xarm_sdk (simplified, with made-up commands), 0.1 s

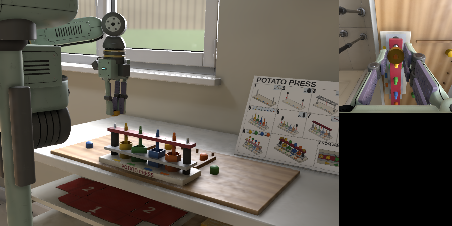R 528 88 976, 0 0 -100, 99 11 0, 27. Base. Camera -202 -748 1184, 75 63 -19, 65 -76 3
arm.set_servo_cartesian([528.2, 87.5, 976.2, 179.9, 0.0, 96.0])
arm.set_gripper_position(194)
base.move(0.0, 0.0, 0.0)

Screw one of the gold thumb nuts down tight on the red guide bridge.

arm.set_servo_cartesian([528.1, 85.5, 963.2, 179.9, 0.0, 97.5])
arm.set_gripper_position(126)
base.move(-0.1, 0.0, 0.0)
